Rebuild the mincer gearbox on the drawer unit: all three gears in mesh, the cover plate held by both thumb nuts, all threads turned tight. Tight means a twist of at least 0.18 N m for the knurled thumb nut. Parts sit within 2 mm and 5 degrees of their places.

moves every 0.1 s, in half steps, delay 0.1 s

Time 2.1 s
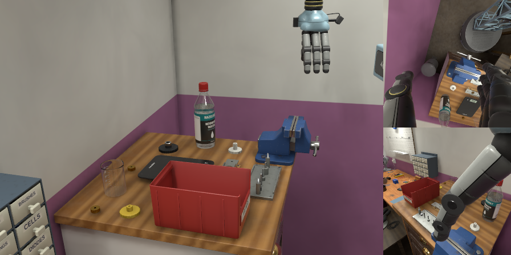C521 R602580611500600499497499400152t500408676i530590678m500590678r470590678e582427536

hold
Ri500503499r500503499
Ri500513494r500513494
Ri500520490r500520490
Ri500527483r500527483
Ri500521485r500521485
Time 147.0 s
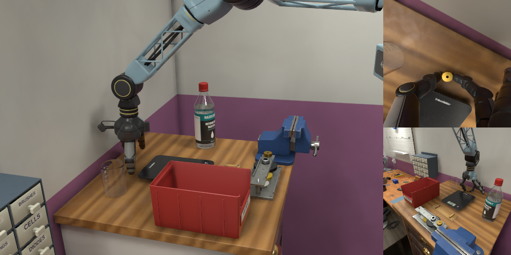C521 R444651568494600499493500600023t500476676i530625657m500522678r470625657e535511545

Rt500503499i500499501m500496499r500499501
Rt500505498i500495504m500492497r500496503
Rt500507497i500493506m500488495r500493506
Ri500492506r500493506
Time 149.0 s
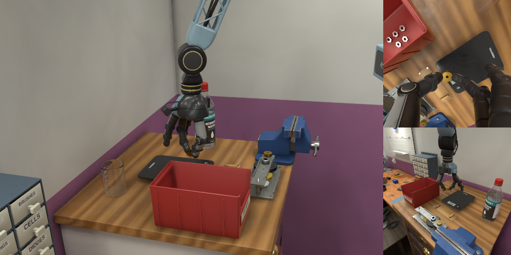C521 R499627541494600497440499580019t500478676i530595676m500520678r470595676e558456545

R617488440499466496500
R616492438497466497500
R611496442499466498500
R603502449500468497500
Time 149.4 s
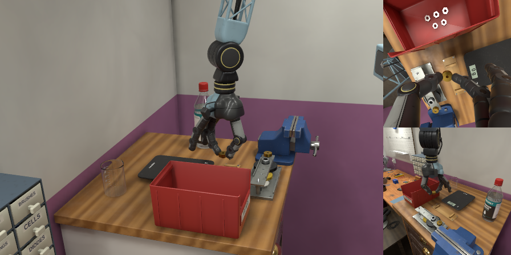C521 R523624528496600496422499563019t500478676i530595676m500520678r470595676e561445538

R587510455500474497500
R570518465500480497500
R546530480502486499500
R523538491
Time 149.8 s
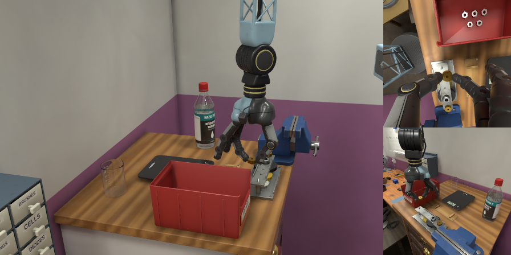C521 R542625519497600495411499546019t500478676i530595676m500520678r470595676e556442523

R506536495
R500524500
R501512502
R500506500500500500500
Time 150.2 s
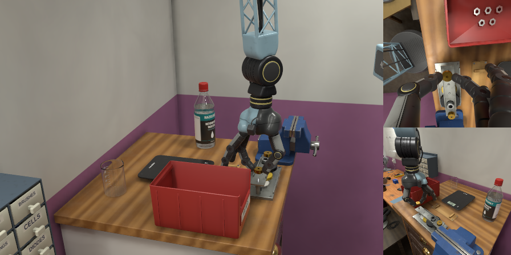C521 R544632518497600495410500544019t500478676i530595676m500520678r470595676e547448516

hold
R500500500
hold
hold
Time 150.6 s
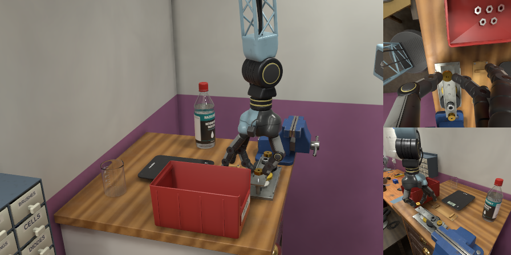C521 R544633518498600495410500544019t500478676i530595676m500520678r470595676e547449516

R500508500
R498516501
R498522501
R498520501
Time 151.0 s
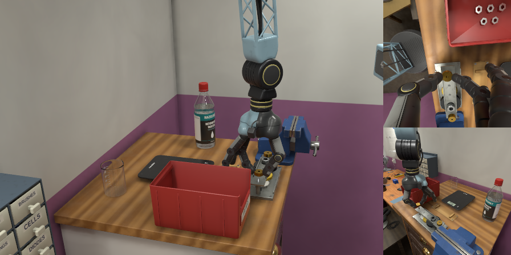C521 R545634518498600495410500544019t500478676i530595676m500520678r470595676e545450516

R501518502e484518490
R501512502e487514488
R500506500
hold
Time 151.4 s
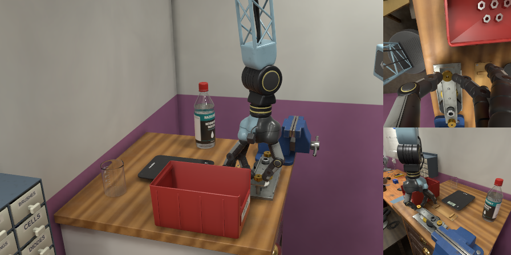C521 R544638518498600495410500544019t500478676i530595676m500521678r470595676e542454514

hold
Rt500504499m500493498
Rt500499500m500499500
Rm500501500
Rt500499500
Rt500499500m500501500
Rt500499500m500501500
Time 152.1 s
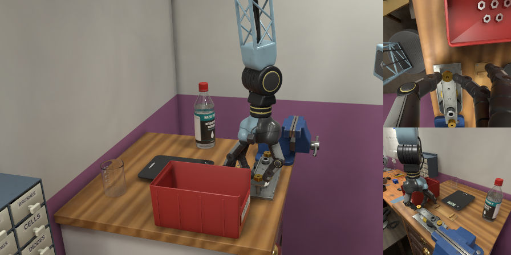C521 R544638518497600495410500544023t500476676i530595676m500523678r470595676e542454514

Rt500496500m500504500
hold
Ri500510495m500502500r500510495
Ri500517491r500519489
R495500488502500499500i500519489r500520488
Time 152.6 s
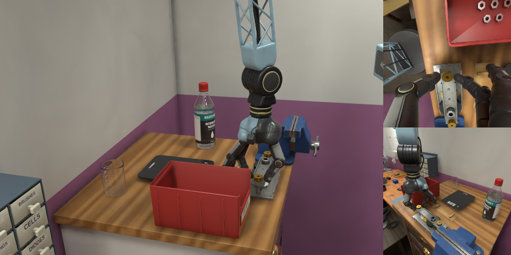C521 R544638518497600495410500544030t500473676i530600674m500526678r470600674e542454514

R489498465507498496500i500515490r500518488
R497498453509498495500i500511492r500511492e478500416
R518498459i500508493r500507494
R529500491i500506494r500503497
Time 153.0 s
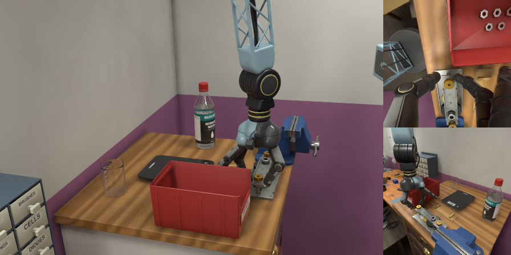C521 R544638511500600499410500543030t500472676i530620662m500526678r470622660e539454504

R521500522r500505496
R510500533i500503497
R515500540i500503497r500503497
R525498536i500506495m500494498
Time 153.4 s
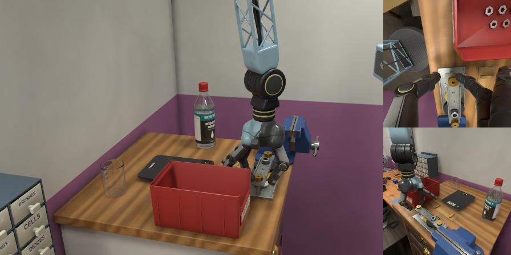C521 R546638514499600500410500543037t500472676i530618663m500533680r470624657e539454502

R530492529m500489497
R509490529i500507493m500486497
R466494540i500503497m500485496
R437500537i500502498m500489497
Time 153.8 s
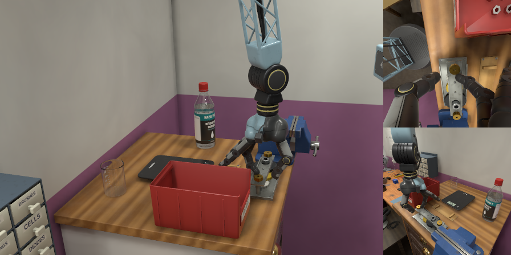C521 R549637521500600500410500543030t500472676i530623659m500526678r470624657e541454509

R454506508m500500501
R480508473i500505496m500504502
R489506457
R475506455i500502498m500503500
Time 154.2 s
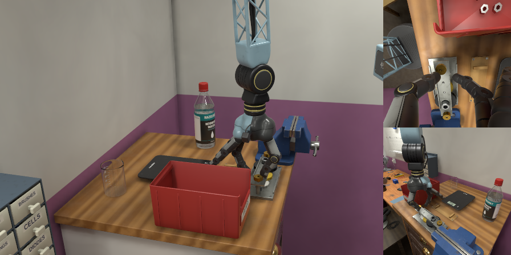C521 R542637522501600500410501543030t500470677i530624658m500523678r470624657e544453516

R464506467t500504499
R481502471t500507498m500501500
R531500463t500509497
R565500466t500508498
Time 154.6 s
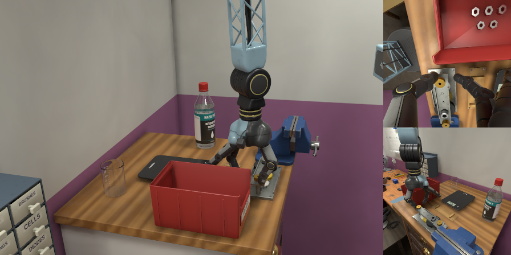C521 R539638515500600500410500543032t500470676i530625657m500525678r470624657e541454510

R553500494t500502500
R522500526t500499501e497504503
R512500539e504502523
R522498539e505500527
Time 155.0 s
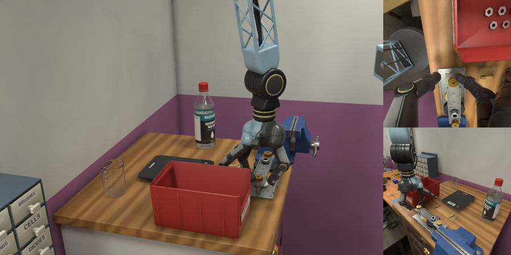C521 R546638514499600499410499543035t500473676i530625657m500532679r470624657e538455501

R530494529m500491498e508496525
R517492530m500488497e514492532
R476494536m500486497e526488562
R440498541m500488497e532490581
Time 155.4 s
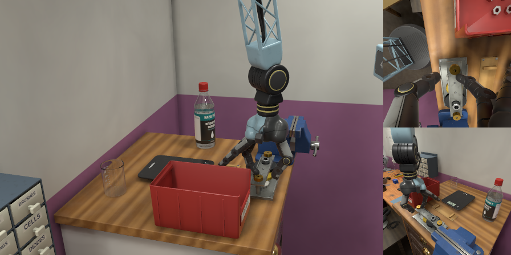C521 R550637521500600500410500543031t500473676i530625657m500527678r470624657e540454507

R449504517m500499500
R476510481m500503501
R489506459
R480504454m500503501
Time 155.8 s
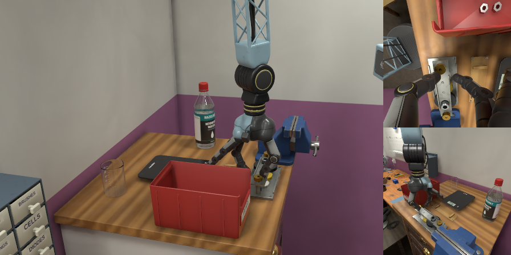C521 R542638523501600500410501543029t500471676i530625657m500523678r470624657e543453516

R467504465
R471504472t500506498
R516502466t500508498
R561500461t500509498e478506424
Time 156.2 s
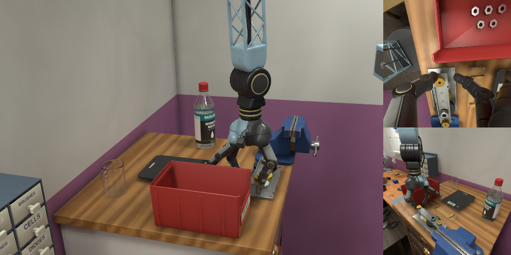C521 R538638515500600500410500543033t500468676i530625657m500525678r470624657e541454510

R560498484t500504499e487504456
R530500519t500500501e500502506
R512502539t500498501e506502532
R519500541e507502533
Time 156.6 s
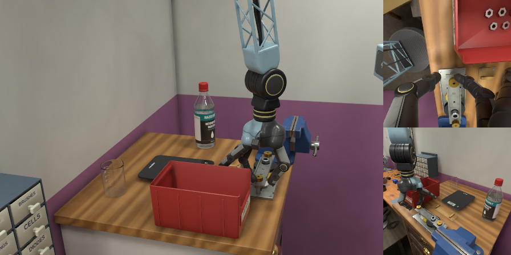C521 R546638513499600499410499543034t500473676i530625657m500530679r470624657e538454502

R529494531m500492498e509496529
R525492526m500489498e512492527
R486494536m500486497e524490556
R444498545m500487497e532492578
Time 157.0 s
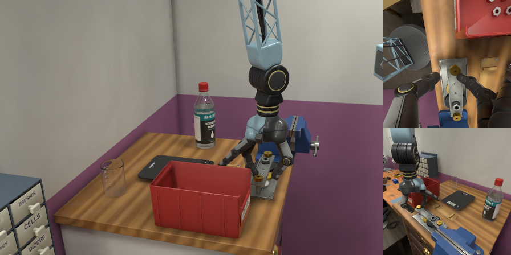C521 R550637520500600500410500543034t500472676i530625657m500530679r470624657e540454508

R443502522m500496499
R471508488m500502501
R494506471m500504501
hold
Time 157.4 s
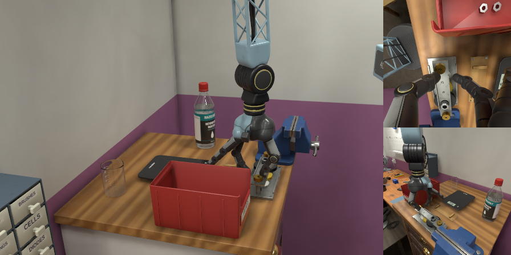C521 R542637523501600500410501543028t500472676i530625657m500523678r470624657e544453517

Rt500502499
Rt500504499
R493504498t500505499
R488504486t500506499
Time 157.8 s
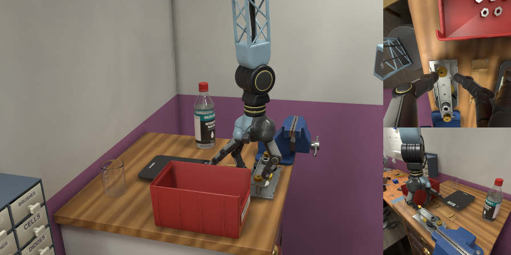C521 R542637521501600500410501543034t500468676i530625657m500525678r470624657e543453515

R481504474t500507499
R471504469t500508498
R468504469t500510498
R507504468t500511498
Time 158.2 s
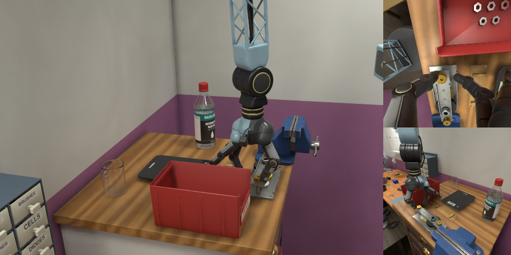C521 R539638516501600500410501543035t500468677i530625657m500525678r470624657e542454512

R555502463t500510498
R563498481t500503499
R533498511t500497501
R514500535t500495501
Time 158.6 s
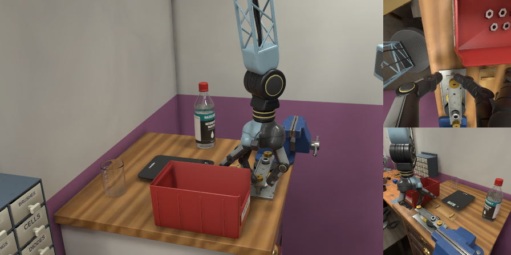C521 R547638511499600500410500543026t500477675i530625657m500527678r470624657e538455501

R517502541
R527496535m500493498
R528492526m500489497
R497492531m500486497e514490535
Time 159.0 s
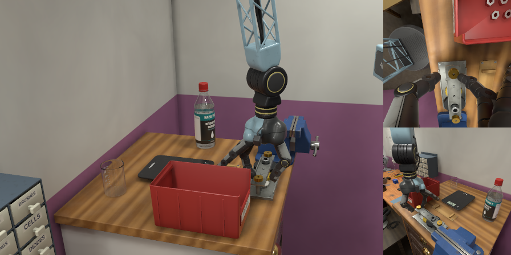C521 R549637518499600499410500543038t500473676i530625657m500535680r470624657e540454506

R454496542m500486497e523492561
R439502533m500495499e520496554
R463508500m500502501e498506507
R486508468m500504501e483510465
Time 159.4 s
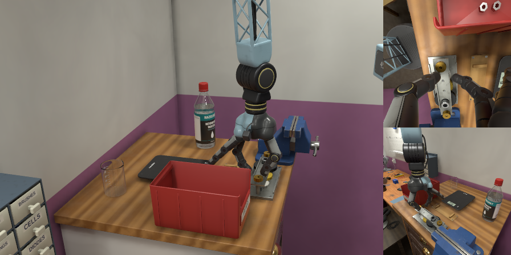C521 R542637525500600499410500543026t500473676i530625657m500521677r470624657e543453515

R487504456e482506455
R473504460e486504462
R464504470e491504477
R488504471t500507499e487504463
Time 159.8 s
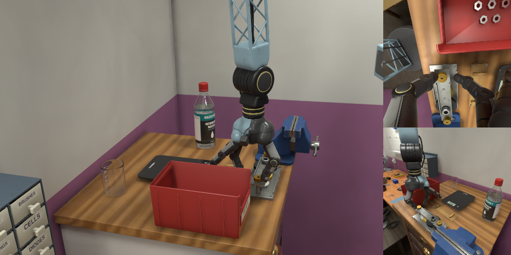C521 R540638517501600500410501543035t500467677i530625657m500525678r470624657e541454510

R537504463t500508499e480506433
R565500468e478508424
R548498498t500501500e490504467
R520500527t500499500e502502514
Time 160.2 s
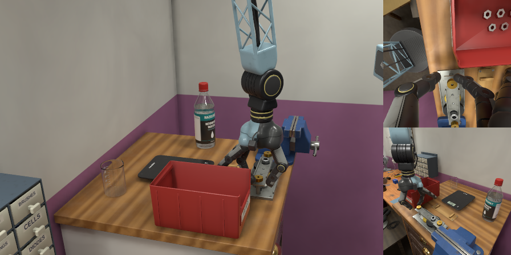C521 R546638511500600500410500543028t500474676i530625657m500525678r470624657e538455500

R512502539e506502535
R524500540e504502533
R532496531m500492499e506498526
R518494527m500489499
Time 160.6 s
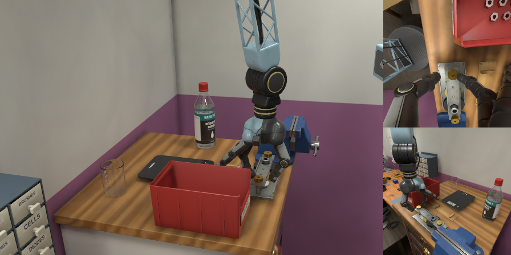C521 R548638518499600499410499543038t500473676i530625657m500534679r470624657e539455503

R480496532m500488498e519490547
R443498541m500490498e527490572
R446502523m500499500e516498547
R471508491m500503500e494506492
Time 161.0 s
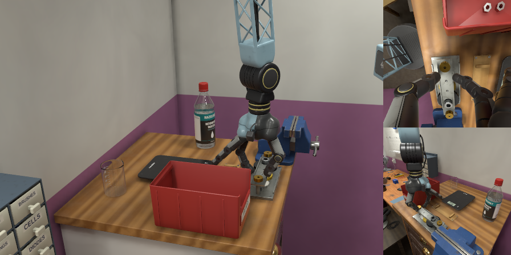C521 R543637525500600500410500543026t500472676i530625657m500522678r470624657e542453512

R489508462e479510457
R485504455e482504455
R470504462e486504465
R465506472e492504478
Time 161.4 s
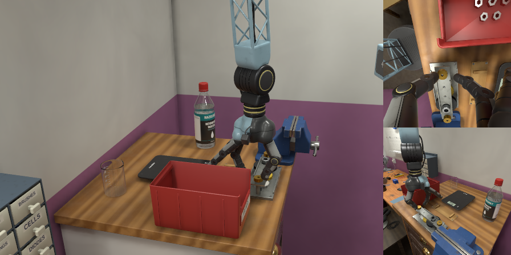C521 R541637518501600499410501543034t500468676i530625657m500525678r470624657e541454510

R495504473t500506499e486506459
R539504469t500507499e475510419
R555500485501500502500e478510424
R539498509t500501500
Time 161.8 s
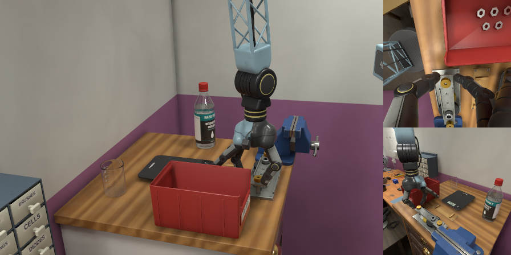C521 R543638513500600499410501543029t500473676i530625657m500525678r470624657e538454502

R523500527t500499500
R524502532m500499500
R531498524
R534492518m500492499
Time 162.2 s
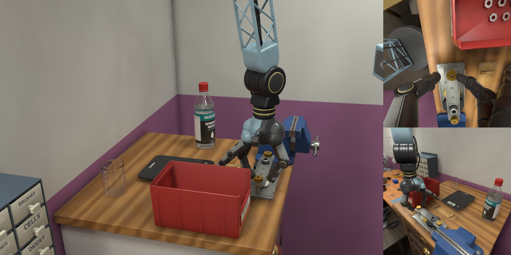C521 R548638517499600500410499543037t500473676i530625657m500533679r470624657e537455499

R506494526m500489498
R464498535m500488498e523490564
R447504524m500496499e517494554
R462508495m500501500e501504510
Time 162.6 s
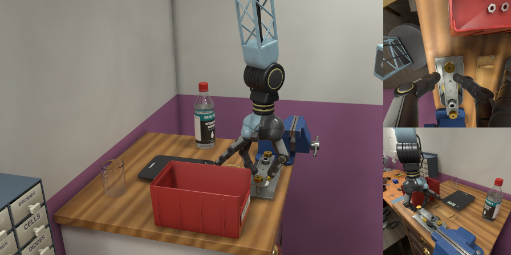C521 R546637523500600500410500543027t500472676i530625657m500523678r470624657e540454505

R483508477e489508481
Rm500502501
hold
Rm500501500
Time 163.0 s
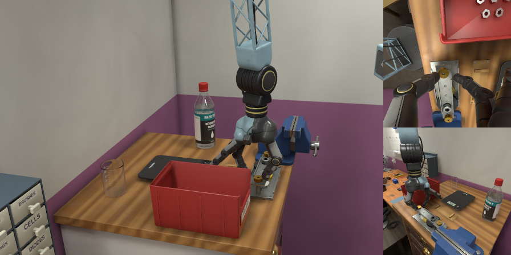C521 R543638520500600500410500543031t500471676i530625657m500525678r470624657e540454506

Rt500502500
R491502492t500503500
R479502484
R468502478t500504499
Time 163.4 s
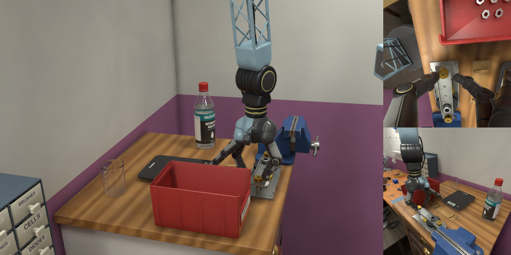C521 R542638520501600500410501543033t500469677i530625657m500525678r470624657e540454506

R462502477
R486504478t500509498
R530502474t500509498e482506439
R556500476t500507498e482506436
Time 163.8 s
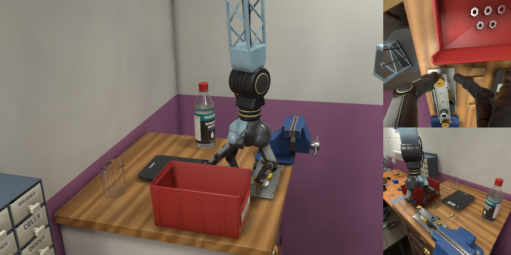C521 R539638515501600500410501543030t500472676i530625657m500525678r470624657e540454506

R544498499t500501500e491504471
R525500523t500498501
R520502530t500497501
R529500528
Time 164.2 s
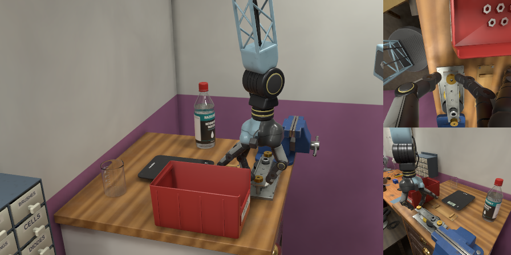C521 R546638515499600500410499543032t500474676i530625657m500529678r470624657e538455499

R535494520m500494499
R521492522m500490499
R485496531m500488498
R452502533m500492499
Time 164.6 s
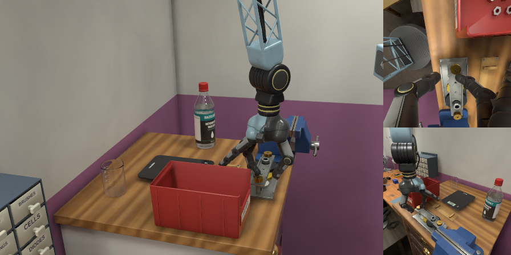C521 R550637520499600500410500543030t500473676i530625657m500527678r470624657e538454502

R452506512m500499500
R470508483m500502500
R480506467m500503500
R474502467
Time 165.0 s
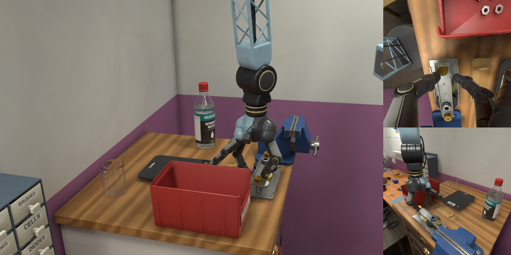C521 R543638521501600500410500543029t500472676i530625657m500524678r470624657e541454511

R464502473
R465504477
R506504474t500507499
R549502471
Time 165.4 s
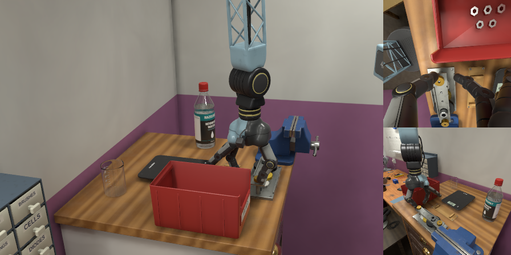C521 R537638516500600500410500543034t500468677i530625657m500525678r470624657e541454509

R556498489t500504499
R533498514t500501499
R523502530t500499500
R526502530
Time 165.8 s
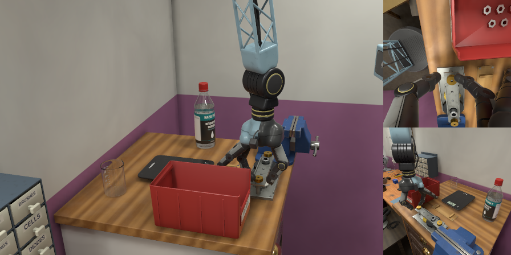C521 R546638514499600500410499543031t500474675i530625657m500528678r470624657e538455499

R535498523m500496500
R531492521m500492499
R495494531m500489498
R453500537m500489498
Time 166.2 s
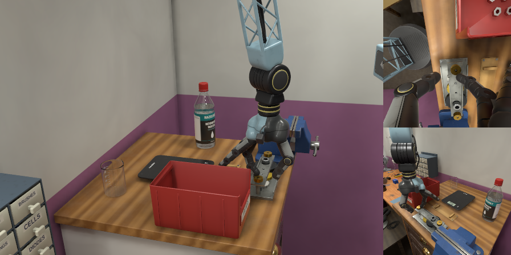C521 R551637520500600500410500543033t500473676i530625657m500529679r470624657e538455502

R448506516m500498500
R467508486m500501500
R479506466m500503500
R473502465m500502500
